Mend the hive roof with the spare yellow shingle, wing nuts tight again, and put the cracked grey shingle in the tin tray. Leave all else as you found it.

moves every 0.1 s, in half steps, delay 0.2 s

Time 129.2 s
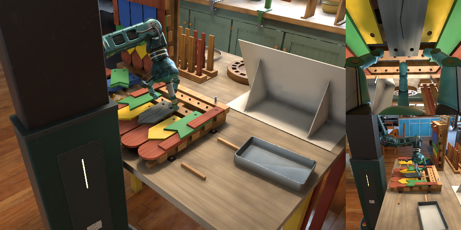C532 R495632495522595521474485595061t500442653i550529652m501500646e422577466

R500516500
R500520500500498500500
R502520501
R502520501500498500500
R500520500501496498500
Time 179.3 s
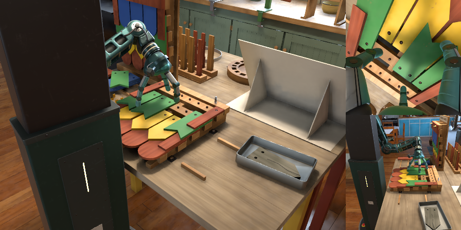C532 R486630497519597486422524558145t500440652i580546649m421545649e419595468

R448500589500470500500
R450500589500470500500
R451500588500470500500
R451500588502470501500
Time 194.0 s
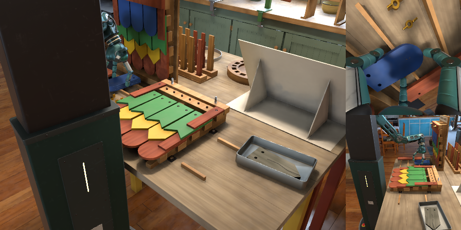C532 R435645554487598488406491532100t500442652i550529653m450529653e412579502

Rt500508500m512493500
hold
hold
Rt500505500m508496499
Rt500508499m511494498
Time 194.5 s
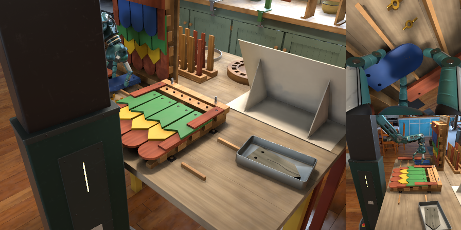C532 R435645554487598488406491532091t500447653i550529653m457525653e412580502

Rt500511499m515491497
Rt500514499m518490497
Rt500516498m518490496
Rt500518498
hold
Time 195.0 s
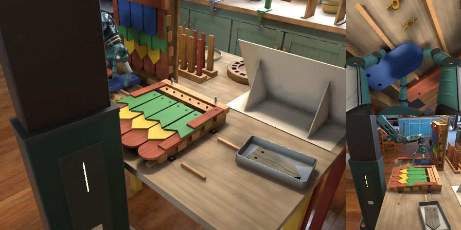C532 R435645554487598488406491532089t500448653i550529653m459524653e412580502

hold
hold
R500498500
R500490500
R500480500
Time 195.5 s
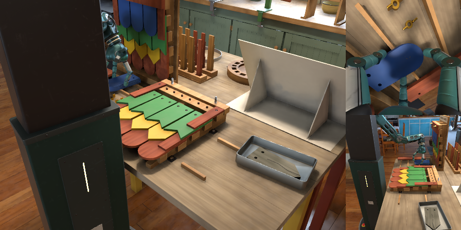C532 R435645554487598488406491532089t500449653i550529653m458524652e412580502

R500468500
R500460500
R500472500
hold
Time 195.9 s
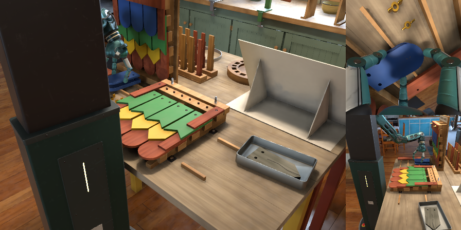C532 R435639554487598489406491532089t500449653i550529653m458524652e412580502

hold
hold
R500484500
R504466495
R519456482
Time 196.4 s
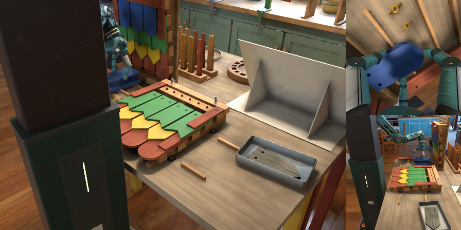C532 R435637554487598488406491532089t500449653i550529653m458524652e412580502

R536458466498498504500
R552472449498498505500
R564488437495498506500
R571496431493498506500
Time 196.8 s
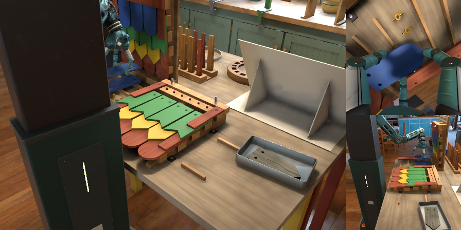C532 R440629549486598488406490531089t500449653i551529653m458524652e415582498

R573498432492496507500
R571500431492496507500
R571500431493498506500
R571500431494498504500
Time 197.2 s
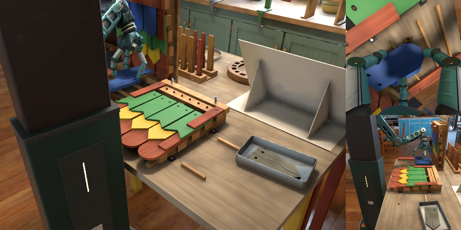C532 R454628535481597483406486530089t500449653i551529653m458524652e422585491

R572502430493496506500
R572500430493496506500
R568500434494496504500
R555500446497498503500
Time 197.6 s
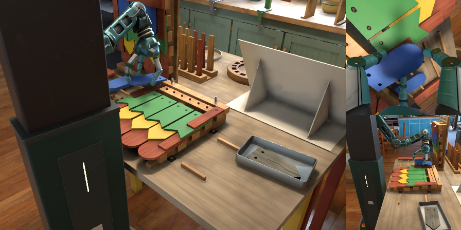C532 R470628520476595478406483529089t500449653i551529653m458524652e429586485

R542500460497498503500
R523500478
hold
hold
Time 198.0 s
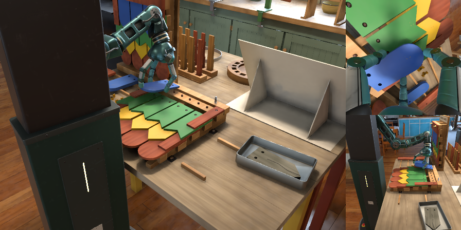C532 R481628509474593475406481528089t500449653i550529653m458524652e434585482

hold
hold
hold
hold
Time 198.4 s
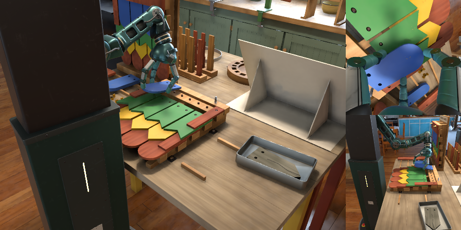C532 R481628509475593475406482528089t500449653i551529653m458524652e434585482

R500508500
R500516500
R500518500
R498514499
R496510498
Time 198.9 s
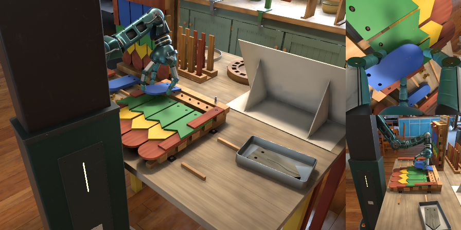C532 R481631509475593475406482528089t500449653i551529653m458524652e433586482

R497506497
R497504497
hold
R500500500
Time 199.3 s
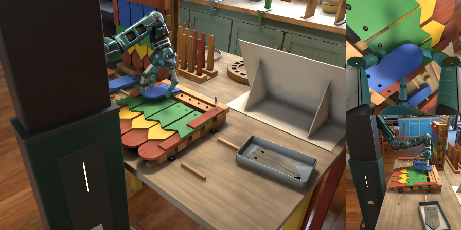C532 R480632508475593475406482528089t500449653i550529653m458524652e433586481

hold
Rt500490500i501501500m491505500
Rt500483499m484509499
Rt500477498m482511499
Rt500490499m488507499
Rt500504500m501500500
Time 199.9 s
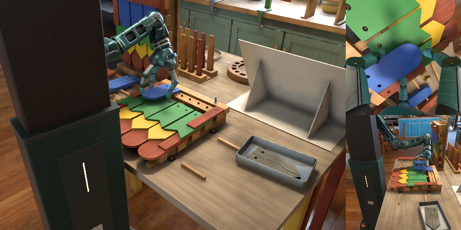C532 R480632508475593475406482528104t500438653i551530653m449530653e433586481

Rt500511501m507496501
hold
hold
hold
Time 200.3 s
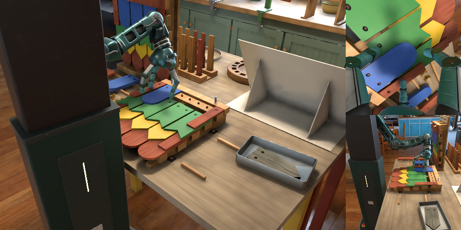C532 R480632508475593475406482528106t500438652i551530653m446531652e433586481

Rt500501500
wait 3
R471488529503502497500
R444478556504504495500
R426482570505504494500
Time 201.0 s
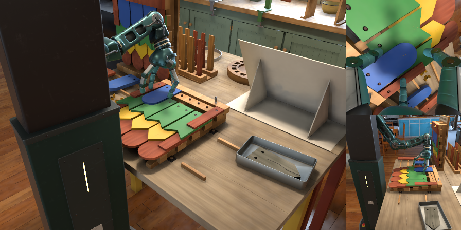C532 R480632509475594475406482528102t500440652i551530653m448530653e432586481

R425492573505504494500
R424500575505504494500
R426500574507504494500
R426500574507502494500
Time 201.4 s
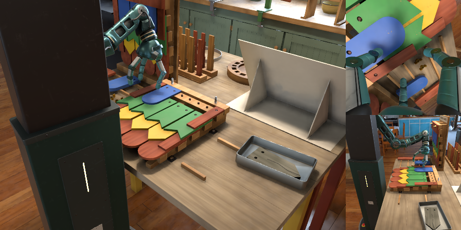C532 R465629524479596480406486530102t500440652i551530653m448530653e424586487

R424498575507502494500
R424500575507504494500
R425504573506504496500
R432520568504504495500
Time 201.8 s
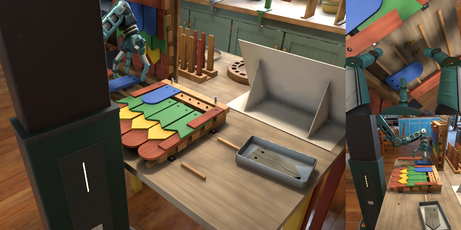C532 R449629540484597485406489531102t500440652i551530653m448530653e418584495

R442538559504502495500
R464550534503502497500
R485548513
R497530501
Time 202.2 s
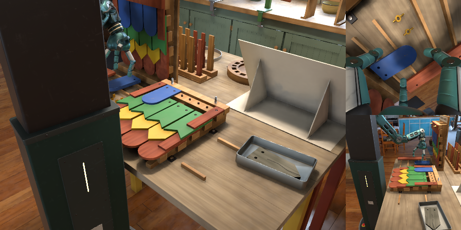C532 R435635554487598488406492533102t500440652i551530653m448530653e412579502

hold
hold
hold
hold
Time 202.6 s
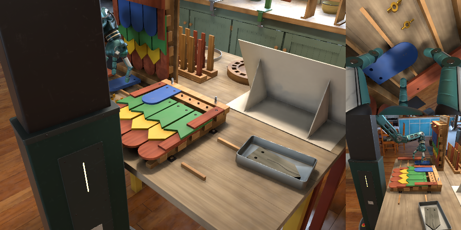C532 R435640554487598488406491533102t500440652i551530653m448530653e412580502

hold
hold
R503514499500498500500
R504528500500494500500
R504532500
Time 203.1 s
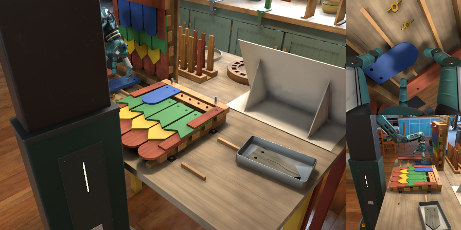C532 R435641554487598488406491533102t500440652i551530653m448530653e412580502

R502526501
R500516500
R498506499
hold
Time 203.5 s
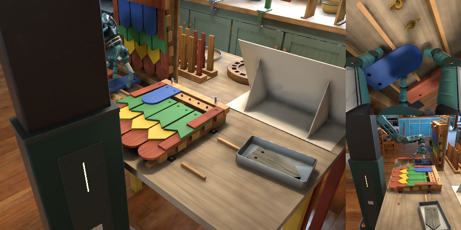C532 R435647554487598488405491531102t500440652i551530653m448530653e413579502

hold
Rt500510500m508495500
Rm513492500
Rt500508500
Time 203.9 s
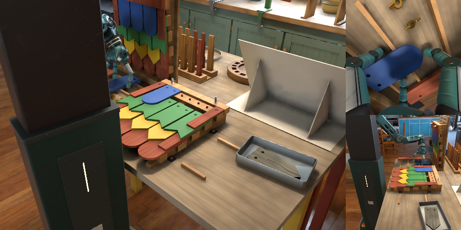C532 R435647554487598488405491531100t500442653i551530653m449529653e412579502

Rm509495499
Rt500505499m512493498
Rt500508499m514492497
Rt500511499
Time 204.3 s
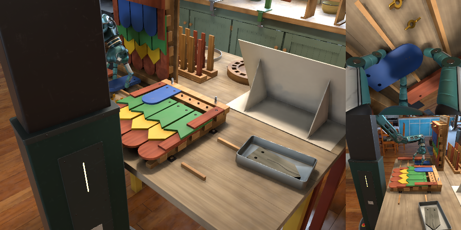C532 R435647554487598488405491531091t500447653i551530653m457525653e412579502

Rt500514498
Rt500517498
Rt500519498
hold
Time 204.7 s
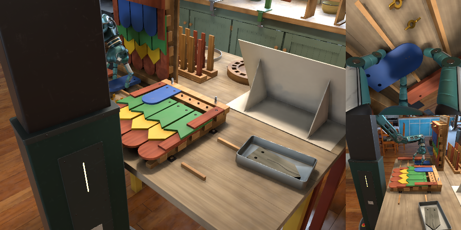C532 R435647554487598488405491531090t500448652i551530653m458524652e412579502

hold
hold
R500498500
R500490500
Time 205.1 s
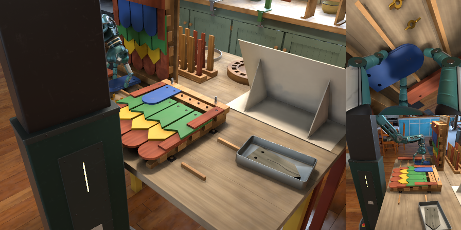C532 R435647554487598488405491531090t500452653i551530653m455526652e412579502

R500480500
R500466500
R500460500
R500472500
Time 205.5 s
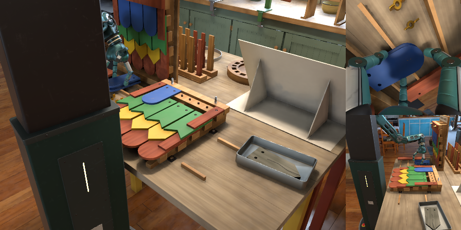C532 R435643554487598488405491531090t500452653i551530653m455526652e412580502

hold
hold
hold
R500484500
R503466499
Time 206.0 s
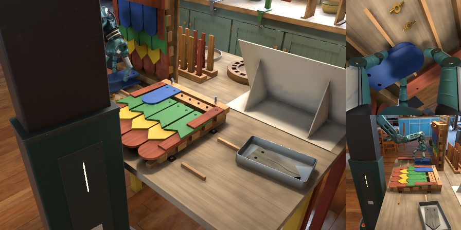C532 R435640554487598488405491531090t500452653i551530653m455526652e412580502

R515452487
R529450471499500502500
R547464451498498504500
R564482437496496505500
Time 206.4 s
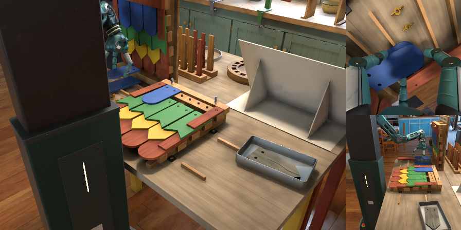C532 R437632552487598488405491531090t500452653i551530653m455526652e414581500

R572496430495496506500
R572500430496498505500
R572500430496498505500
R572500430496496505500
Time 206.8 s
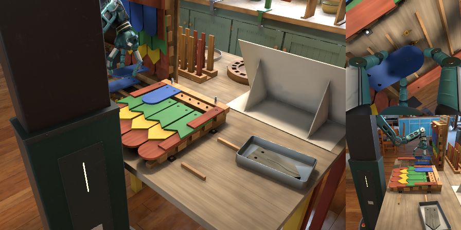C532 R450628539483598486405488529090t500452653i551530653m455526652e420585491

R572500430496496505500
R572500430496496505500
R572500430497496503500
R572500430497496503500
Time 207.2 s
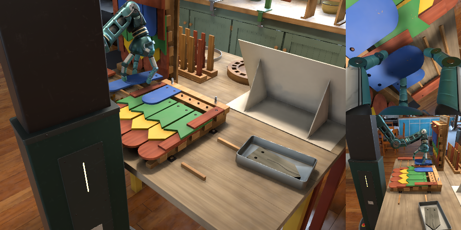C532 R466628524480596483405485527090t500452653i551530653m455526652e426587485

R572500430496498505500
R572500430496498505500
R572500430497496503500
R568500432497496503500
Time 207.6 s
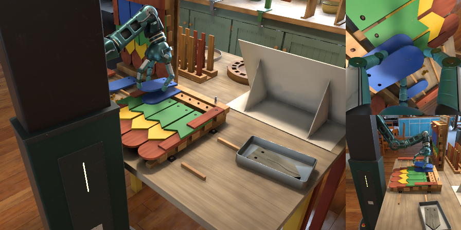C532 R481629509477595480405482526090t500452653i551530653m455526652e433587479

R557500443497498503500
R542500460497498501500
R523500480
hold
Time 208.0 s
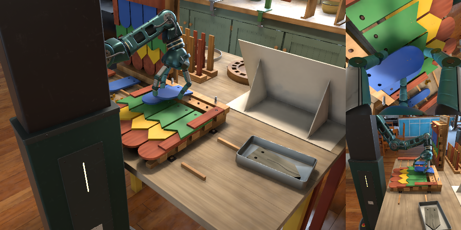C532 R494629495474594477405480524090t500452653i551530653m455526652e440585475

hold
hold
hold
hold
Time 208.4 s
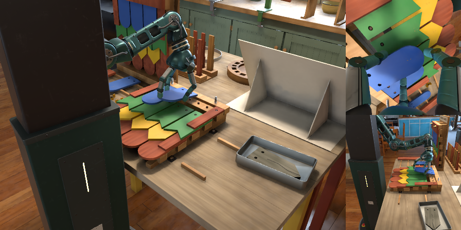C532 R496629494475594477405480523090t500452653i551530653m455526652e440585475

hold
R499508497499500497500
R497516497
R496518498
R498514499
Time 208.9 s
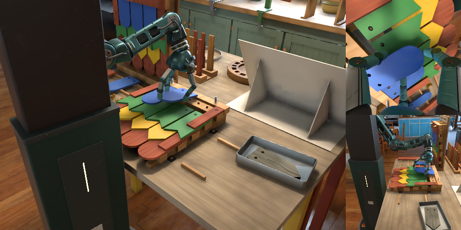C532 R496630493476594476405482523090t500452653i551530653m455526652e439585475

R499510497
R497508497
hold
hold
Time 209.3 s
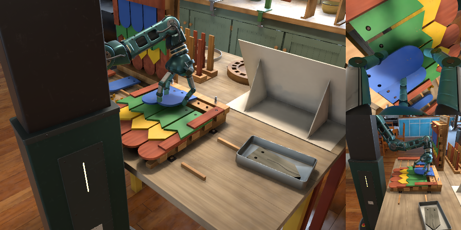C532 R496633493476594476405482524090t500452653i551530653m455526652e439586474

hold
Rt500482499m492505500
Rt500472498m487507500
Rt500472497m484509499
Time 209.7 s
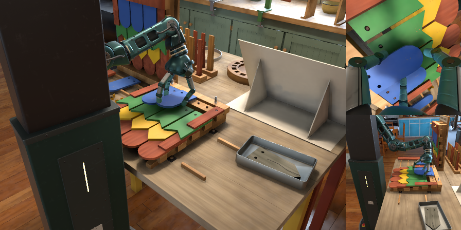C532 R495633493476594476405482524091t500450653i551530653m454526652e438586474

Rt500488498m489506499
Rt500508501m495503499
Rt500514502m504498500
Rt500512502m509495500
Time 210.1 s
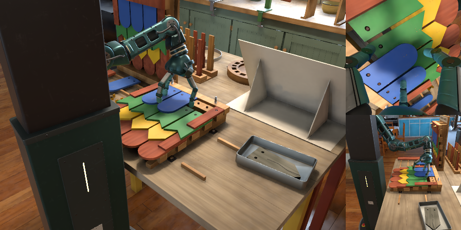C532 R495633493476594477405482523116t500428651i551530653m441534652e438586474

Rt500507501
hold
hold
hold
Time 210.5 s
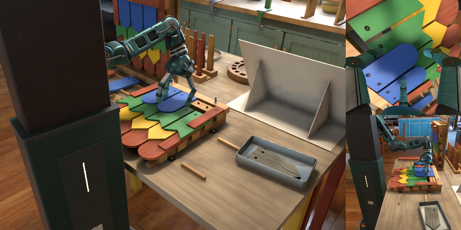C532 R495633493476594476405482524101t500440653i551530653m450529652e438586474

hold
R472486527501502498500
R445474554502504496500
R428480570504504495500
R422494574504504495500
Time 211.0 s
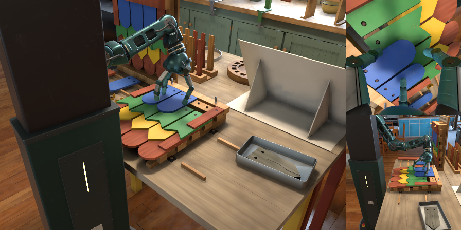C532 R490630498477595477405483525101t500441653i551530653m450529652e436587476

R423500577504504495500
R423500577503504497500
R424500575503504497500
R424500575503504497500
